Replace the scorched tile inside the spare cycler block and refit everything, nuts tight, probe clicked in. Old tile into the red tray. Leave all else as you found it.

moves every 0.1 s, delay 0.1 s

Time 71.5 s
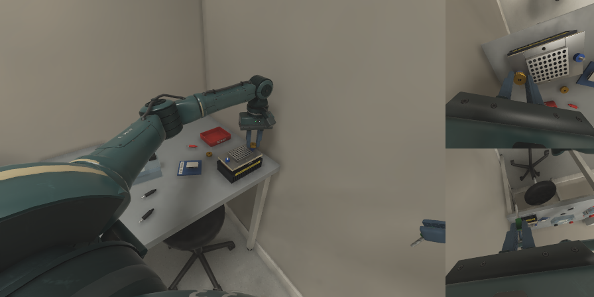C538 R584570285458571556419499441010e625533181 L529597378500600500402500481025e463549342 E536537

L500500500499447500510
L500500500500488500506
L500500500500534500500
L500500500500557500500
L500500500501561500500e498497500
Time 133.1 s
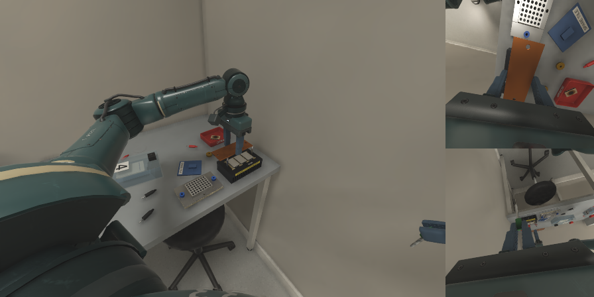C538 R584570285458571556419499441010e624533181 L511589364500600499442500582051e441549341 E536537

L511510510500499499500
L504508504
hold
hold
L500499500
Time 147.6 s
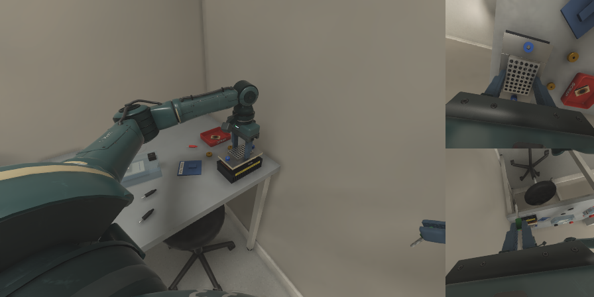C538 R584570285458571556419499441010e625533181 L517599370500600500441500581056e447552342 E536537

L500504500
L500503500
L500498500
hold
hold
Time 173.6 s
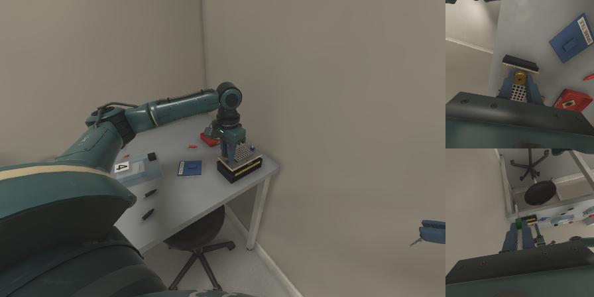C538 R584570285458571556419499441010e624533181 L505597361500600500439500580025e433553339 E536537

hold
L499500500500475500510
L499500500500450500506
L500500500499439500500
L501500500499439500500e500500500
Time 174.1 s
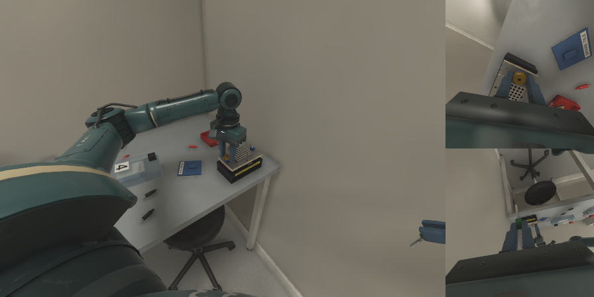C538 R584570285458571556419499441010e625533181 L504597361500600501417500556032e433553338 E536537

L500500500499438500500
L500500500500438499500
L500500500500438499500
L500500500500446500488
L500500500500489500500
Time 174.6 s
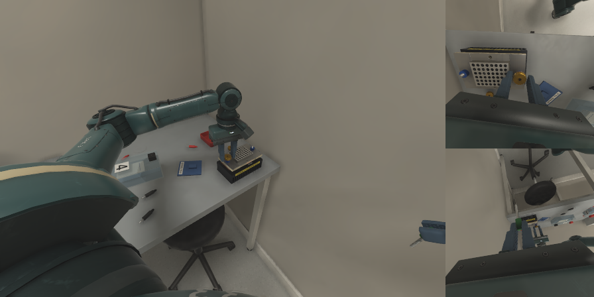C538 R584570285458571556419499441010e625533181 L505597361500600500414500450031e433554338 E536537

L500501500500533500500e501496501
L500500500500557500500
L500500500500561500500
L500500500500561501500
L500500500501562501500
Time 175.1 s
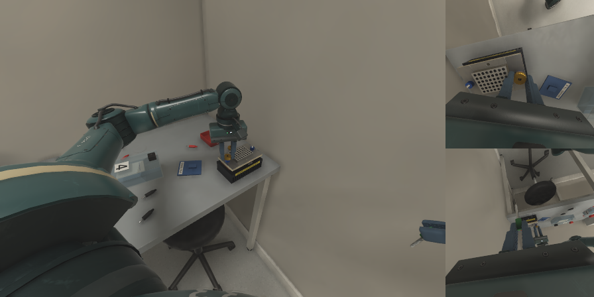C538 R584570285458571556419499441010e624533181 L505597361500600500400500494025e433554338 E536537

L500500500501562500500e499496500
L499500500500554500510
L499500500500513500506
L500500500500467500500
L500500500500443500500
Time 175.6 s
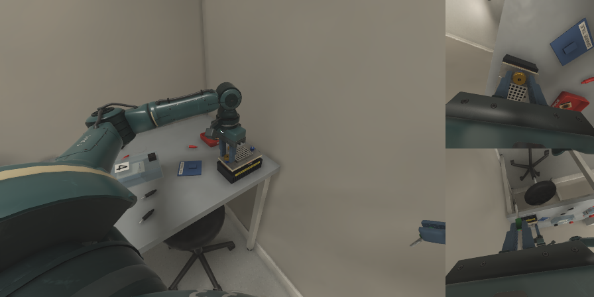C538 R584570285458571556419499441010e625533181 L504597361500600500429500570034e433553338 E536537

L500500500500439500500
L500500500499438500500e499499500
L501500500499439500500
L500500500500438500500
L500500500500446500488
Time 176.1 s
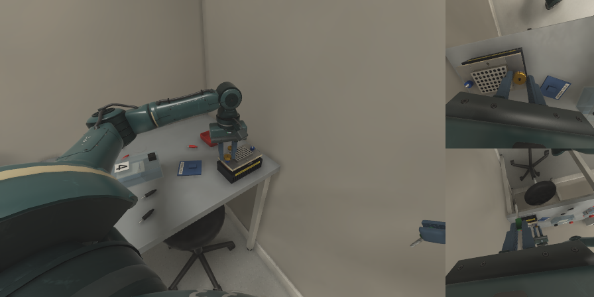C538 R584570285458571556419499441010e625533181 L505597361500600500404499471031e433554339 E536537

L500500500500488499500
L500500500500534500500
L500500500500557500500
L500500500501562500500e498495500
L500500500501561500500
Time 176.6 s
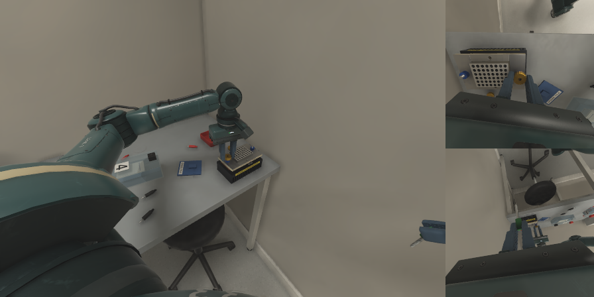C538 R584570285458571556419499441010e625533181 L505597361500600500404500473025e434555338 E536537

L500500500500561500500
L500500500500562501500
L499500500501554501510
L499500500500512500506
L500500500500466500500e499498500
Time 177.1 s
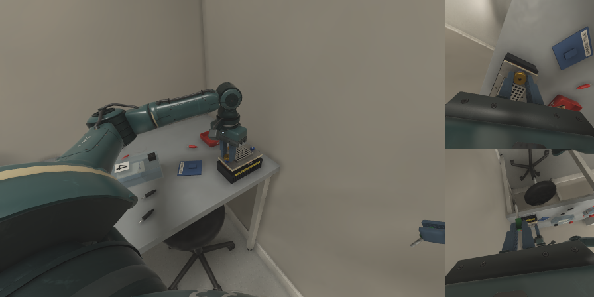C538 R584570285458571556419499441010e625533181 L505597361500600500431500572027e433554338 E536537

L500500500500443500500
L500500500500439500500
L500500500499438500500
L500500500499439499500
L500500500500438500500e500500500
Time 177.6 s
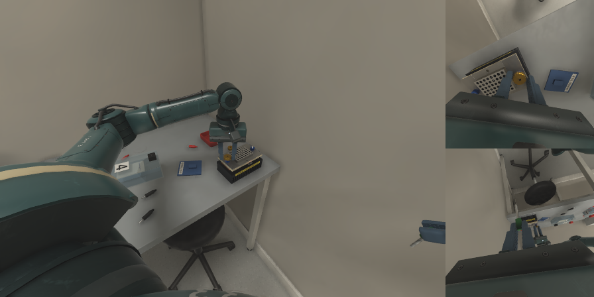C538 R584570285458571556419499441010e625533181 L505597361500600500400500493031e433554338 E536537

L500500500500446500488
L501500500500488500500
L500500500500534500500
L500500500500557500500
L500500500500562500500
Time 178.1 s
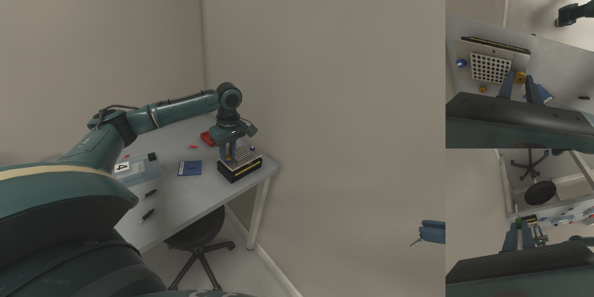C538 R584570285458571556419499441010e625533181 L505597361500600500412500452025e434554338 E536537

L500500500500562500500e498496500
L500500500501561500500
L500500500501561500500
L499500500501554500510
L499500500500512501506
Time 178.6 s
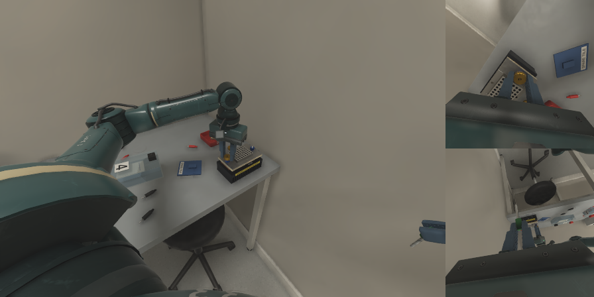C538 R584570285458571556419499441010e625533181 L505597361500600500418500558025e433553339 E536537

L499500500500466500500
L501500500500444500500e500499500
L500500500500439500500
L500500500499439500500
L500501499499438499500
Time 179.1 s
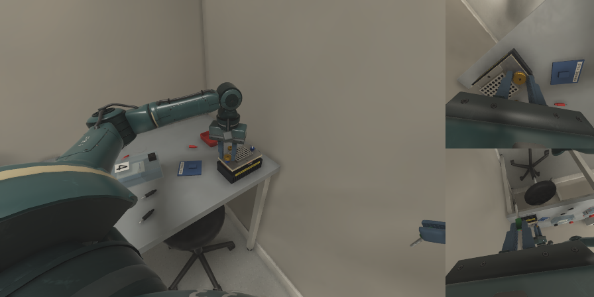C538 R584570285458571556419499441010e625533181 L505597361499600500401499515031e433554339 E536537

L500500500500438499500
L500500500500447500488e499499500
L500500500500488500500
L500500500500533500500
L500500500500557500500
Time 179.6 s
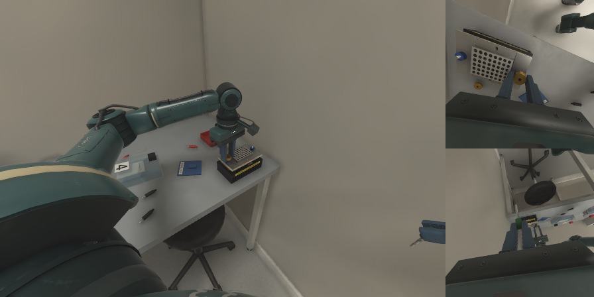C538 R584570285458571556419499441010e625533181 L505597361500600500423500436025e433554338 E536537

L500500500501562500500
L500500500501562500500
L500500500501562501500e499497500
L500500500501562501500
L500500500500558501500
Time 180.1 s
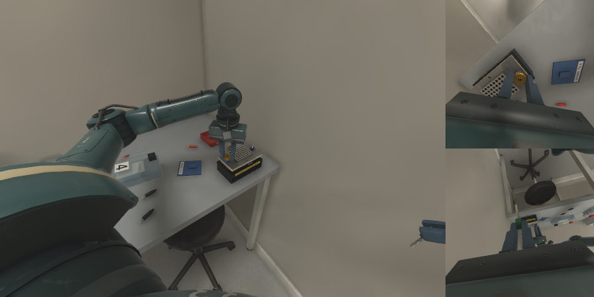C538 R584570285458571556419499441010e625533181 L505598361500600500408500538025e433554338 E536537

L499500500500536501500
L499500500500514500500
hold
hold
L500500500500475500510
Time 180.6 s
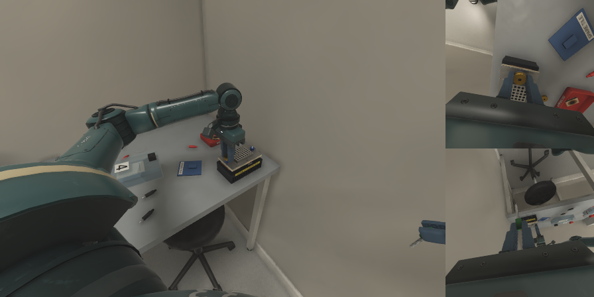C538 R584570285458571556419499441010e624533181 L505598361500600500442500581025e433554338 E536537

L500500500500450500506e499498500
L500500500500439500500
L500499500499439500500
L500500500499439499500
L500500500500439499500
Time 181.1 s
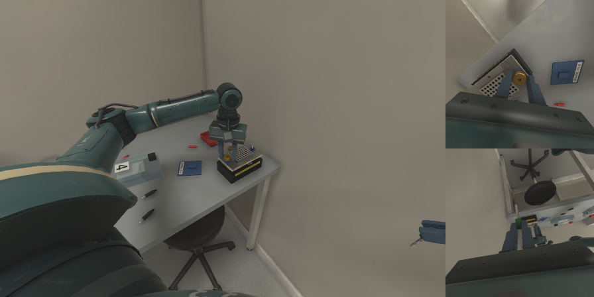C538 R584570285458571556419499441010e625533181 L505598361499600500401499515031e433554339 E536537

L500500500500439500500
L500500500499447500488e500500500
L500500500500488500500
L500500500500533500500
L500500500500557500500
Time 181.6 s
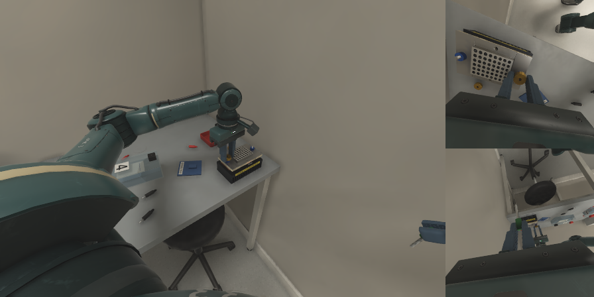C538 R584570285458571556419499441010e625533181 L505598361500600500423500437026e433554338 E536537

L500500500501562500500
L500500500501562500500e498496500
L500500500500562500500
L500500500500561501500
L500500500501553501510
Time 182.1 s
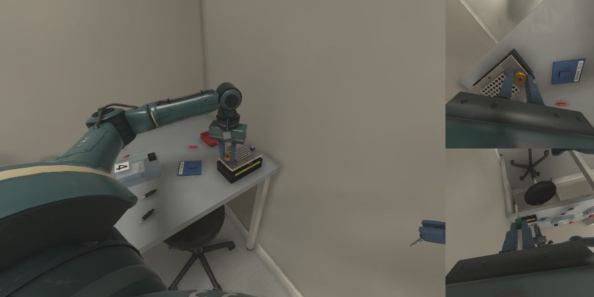C538 R584570285458571556419499441010e625533181 L505597361500600500408500539025e433553339 E536537

L499500500500512500506
L500500500500467500500e500500500
L500500500500444500500
L500500500500439500500
L500500500499438499500e500500500
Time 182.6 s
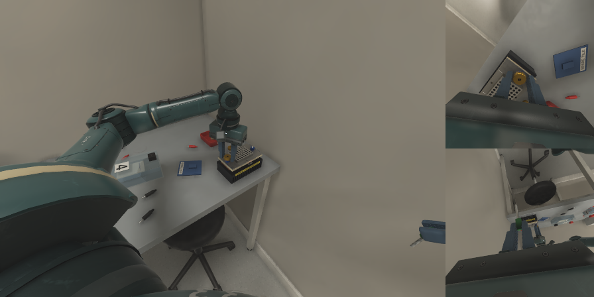C538 R584570285458571556419499441010e625533181 L505597361500600500407499537031e433554339 E536537

L500500500499438499500
L500500500500439500500
L500500500500447500488
L500500500500489500500
L500500500500533500500
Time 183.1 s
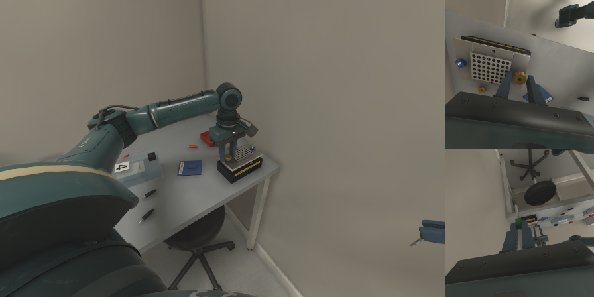C538 R584570285458571556419499441010e625533181 L505597361500600500424500436028e433555338 E536537

L500500500500556500500e498496500
L500500500500562500500
L500500500501561501500
L500500500501562500500
L500500500500561500500
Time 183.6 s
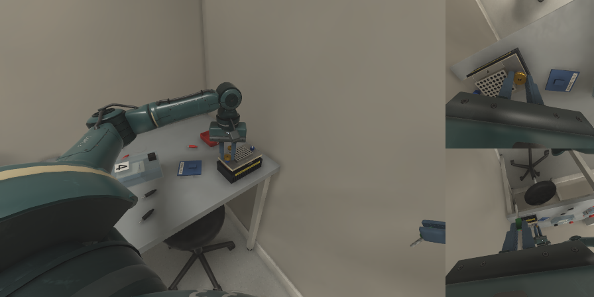C538 R584570285458571556419499441010e625533181 L505597361500600500401500517025e433554338 E536537

L500500500500553501510e499497500
L500500500500512500506
L500500500500467500500
L499501500500444500500
L500500500500439500500e500500500
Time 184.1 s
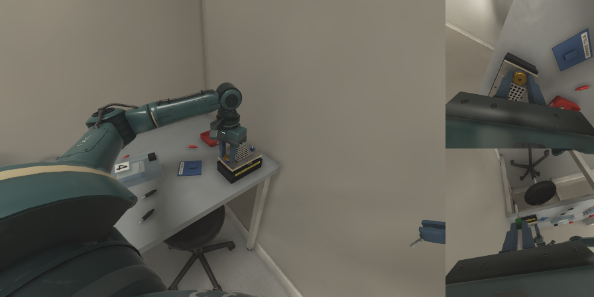C538 R584570285458571556419499441010e625533181 L505598361500600500417500556031e433554339 E536537

L500500500500438499500
L500499500500439499500
L500500500499438500500
L500500500499446500488
L500500500500488500500e499498500
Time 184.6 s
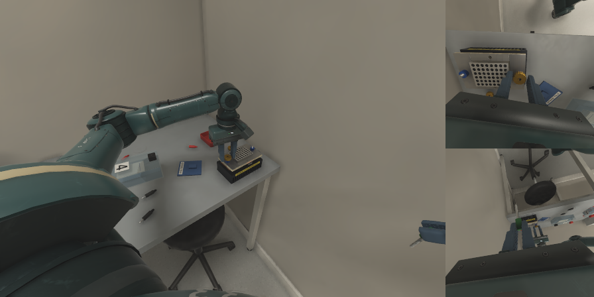C538 R584570285458571556419499441010e625533181 L505598361500600500413500450031e434555338 E536537

L500500500500534500500
L500500500500557500500
L500500500501562500500
L500500500501562500500
L500500500501561500500e498496500
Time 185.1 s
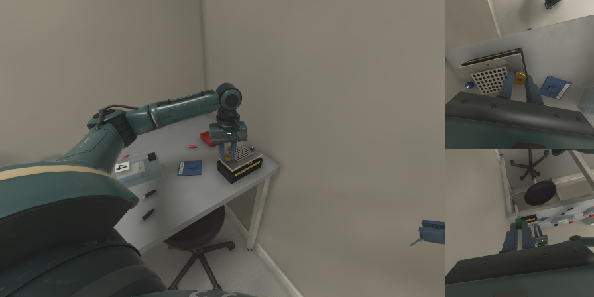C538 R584570285458571556419499441010e625533181 L505598361500600500400500495025e433554338 E536537

L500500500500561501500
L500500500500557501510
L499500500500529500507
L500500500501498500500
L500500500500483500500
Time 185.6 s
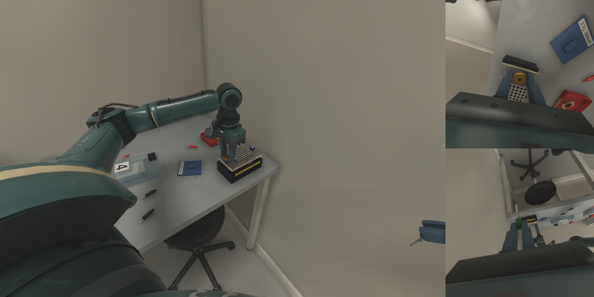C538 R584570285458571556419499441010e625533181 L505598361500600500436500577033e433553338 E536537

L500500500500480500500
L500500500500479500500
L500500500500476500500
L500500500500463500500e499498500
L500500500500449500500
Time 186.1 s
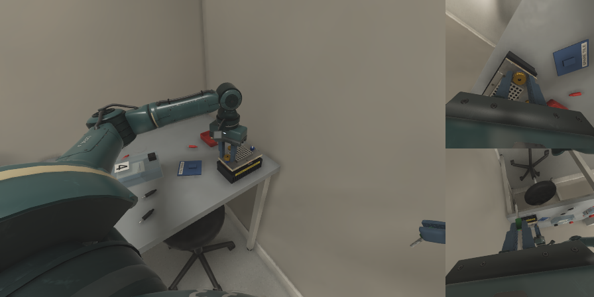C538 R584570285458571556419499441010e625533181 L505598361500600500413500549031e433554338 E536537

L500499500499441499500
L500500500499438499500
L500500500499437500500
L500500500500446500488
L500500500500489500500e499498500
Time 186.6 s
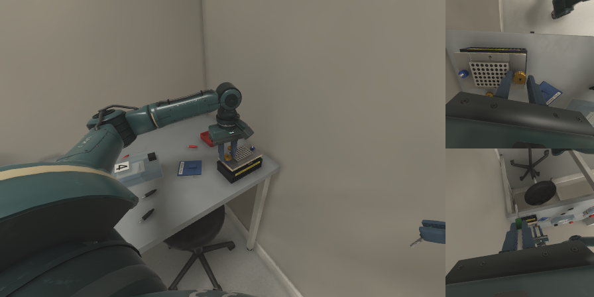C538 R584570285458571556419499441010e625533181 L505597361500600500414500450031e434555338 E536537

L500501500500533500500
L500500500500557500500
L500500500501559500500
L500500500501546500494
L500500500500478500500
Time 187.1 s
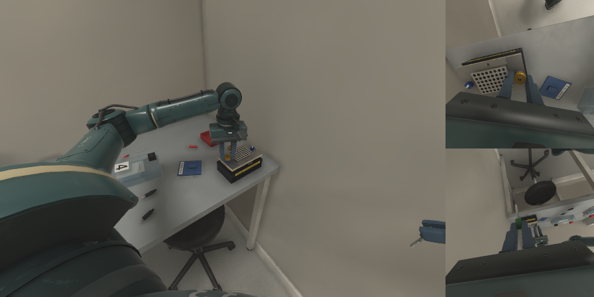C538 R584570285458571556419499441010e625533181 L505597361500600500400500493025e433554338 E536537

hold
hold
hold
hold
L500500500500500500510
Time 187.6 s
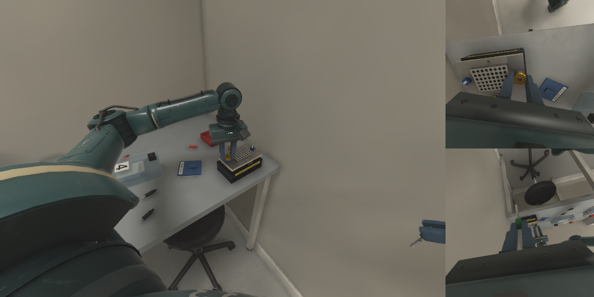C538 R584570285458571556419499441010e625533181 L505597361500600500403500474025e433555338 E536537

hold
hold
hold
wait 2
L500492501
L500484505
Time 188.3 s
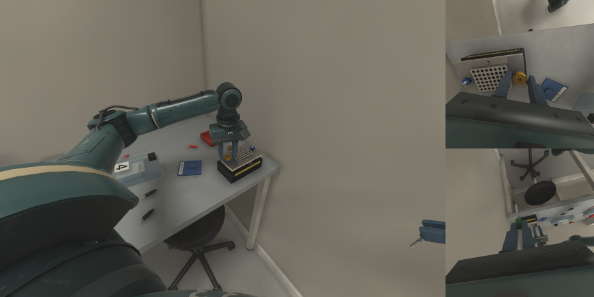C538 R584570285458571556419499441010e625533181 L505597361500600500403500474035e434555338 E536537

L502482515500497500500
L503486526499494500500
L504491539499491500500
L505497547500490500500e524493506
L506501550501489500500e528491506
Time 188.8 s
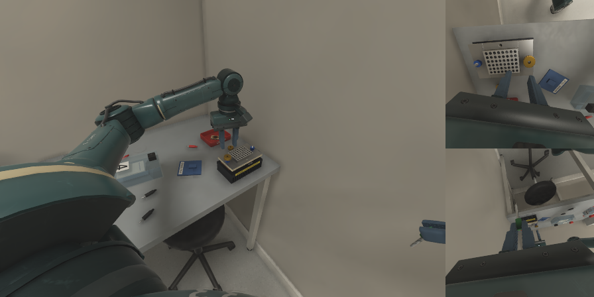C538 R584570285458571556419499441010e625533181 L506590371500600499406499466035e439552340 E536537

L506502550501489500500
L505508546500489499500
L505516539500490500500
L503526527501494500500
L502532517
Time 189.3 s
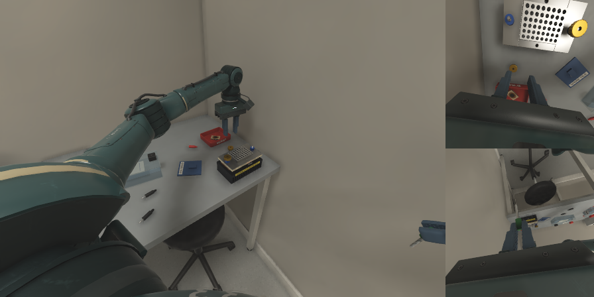C538 R584570285458571556419499441010e625533181 L509593396500600498414499449035e457549343 E536537

L500530509
L501521503
L500511500
L500503500
hold
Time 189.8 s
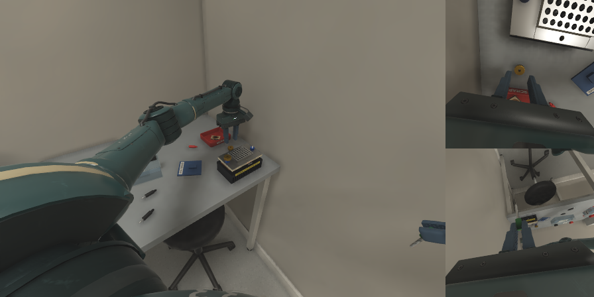C538 R584570285458571556419499441010e625533181 L509606400500600499415500447035e461554342 E536537

hold
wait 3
L500508501
L500516501
L500520500
L500520500
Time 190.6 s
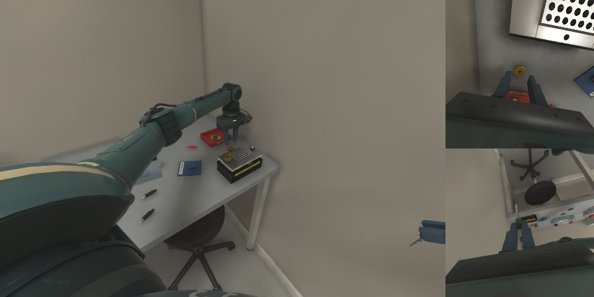C538 R584570285458571556419499441010e625533181 L509609400500600499415500447035e462555342 E536537

L500517500
L500513500
L501506500
L500502500
L500500500
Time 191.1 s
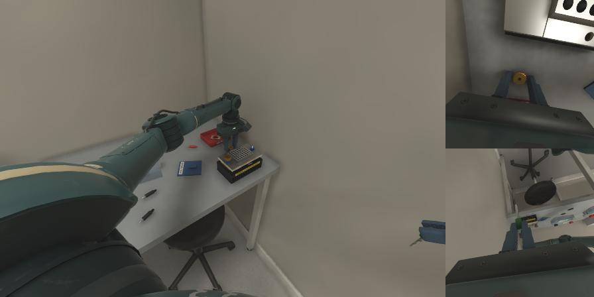C538 R584570285458571556419499441010e625533181 L509617400500600499415500447035e463559341 E536537

L500500500500500500481
L500500500
hold
hold
hold
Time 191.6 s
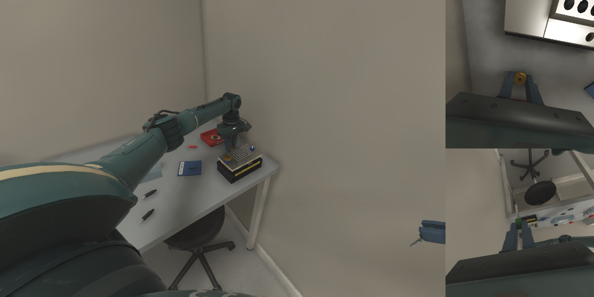C538 R584570285458571556419499441010e625533181 L509617400500600499415500447024e463559341 E536537

hold
L500491500
L500481500
L501467499
L503459496e495480503
L509456490500497501500
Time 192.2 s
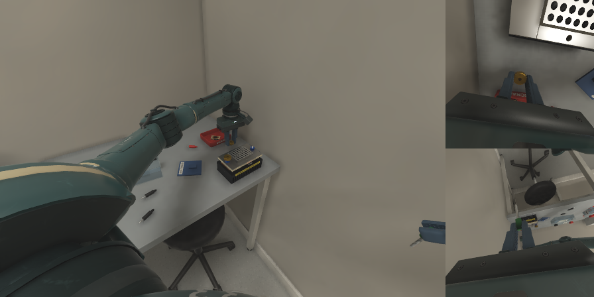C538 R584570285458571556419499441010e625533181 L510607400501600500415500447024e462556342 E536537

L515460483500494501500
L525471473500490500500
L530485467500486500500
L531495465499485500500
L530499467499486500500
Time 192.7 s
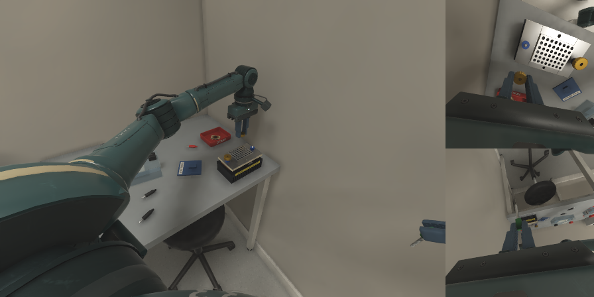C538 R584570285458571556419499441010e625533181 L521591388500600500425500434024e461549342 E536537

L522503476499490500500
L514504485500495500500
L506503494
L502501498500499499500
hold
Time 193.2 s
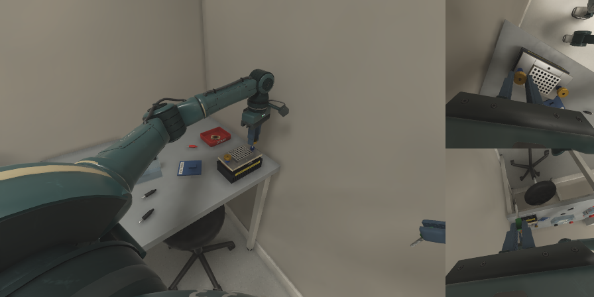C538 R584570285458571556419499441010e625533181 L529592378499600500434500425024e465552342 E536537

L499500500
hold
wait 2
L500501501
L499503501
L499505500
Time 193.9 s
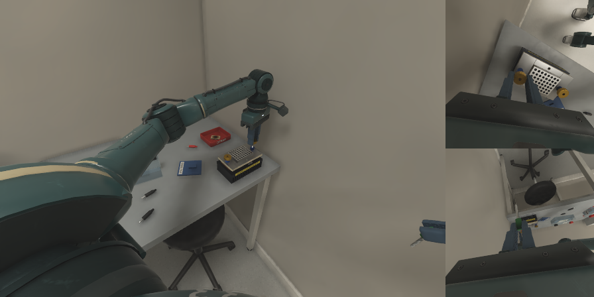C538 R584570285458571556419499441010e625533181 L529593379500600500434500425024e464552342 E536537

L499505500
L500505500
L500506500
L500506500
L500505501e500497501
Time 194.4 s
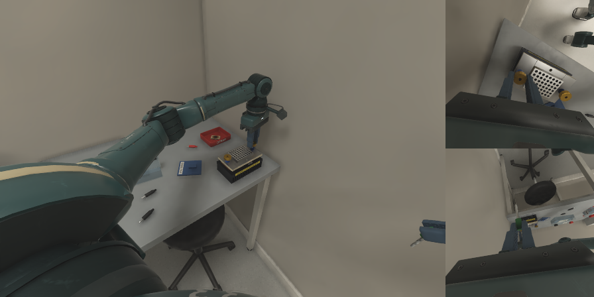C538 R584570285458571556419499441010e625533181 L529596378500600500434500425024e464553342 E536537

L500505501e499499500
L500506500e499501500
L500507500
L500501501
hold
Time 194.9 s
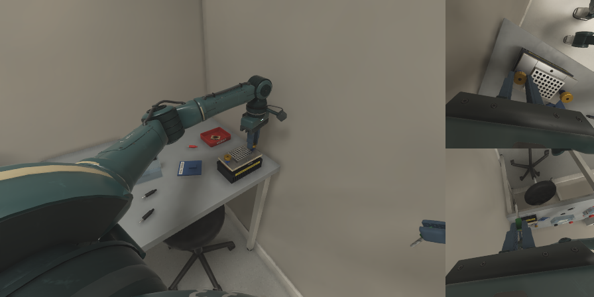C538 R584570285458571556419499441010e625533181 L529597379500600500434500425024e464553342 E536537

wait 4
L500500500
hold
hold
hold
L500501501500525500504
L500501501500550501500
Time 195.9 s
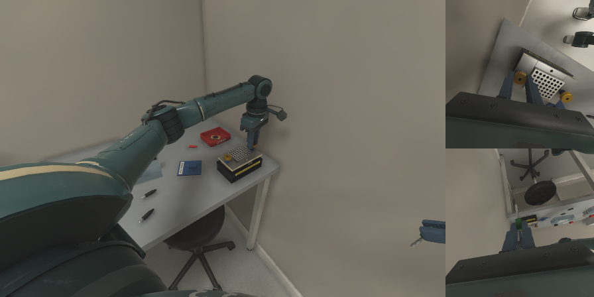C538 R584570285458571556419499441010e625533181 L529597378500600500432500427024e463553342 E536537

L500501500501561501500
L500501500501561500500
L500501500500561500500e500494501
L500501500500562500500
L500501500500561500500
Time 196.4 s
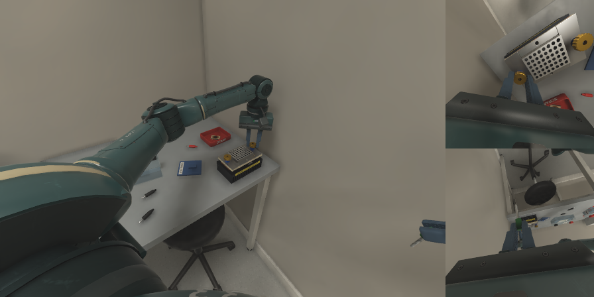C538 R584570285458571556419499441010e625533181 L529597379500600500404500527024e464551342 E536537

L500501500500554500510
L499501500500512500507
L499501500500467500500
L500499499500443500500e499501500
L501499499500439500500
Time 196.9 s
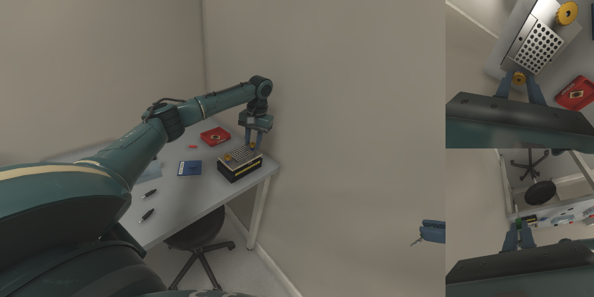C538 R584570285458571556419499441010e625533181 L529597379499600500412500547031e464552342 E536537

L500499500500439500500
L500500500500438500500e500502500
L500499500500439500500
L500499500500446500488
L500500500500488500500
